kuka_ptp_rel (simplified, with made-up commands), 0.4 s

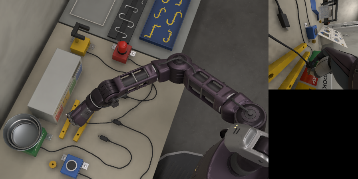R joints 69 19 -78 82 -108 40 122, 587 95 65, 63 15 -76, -23 97 0, 5, tips 13 26 104, 13 49 105, 6 38 53, -8 35 47, -18 35 43. Torso joints 578. Base. Camera 255 343 1373, 15 -34 -93, -83 -56 7

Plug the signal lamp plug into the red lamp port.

PTP_REL {A1 -0.88, A2 -2.49, A3 0.22, A4 -6.16, A5 3.34, A6 -1.39, A7 -5.92}
GRIP(0.0)
SET_ring({ring_x -0.9, ring_y 1.7, ring_z -0.5})
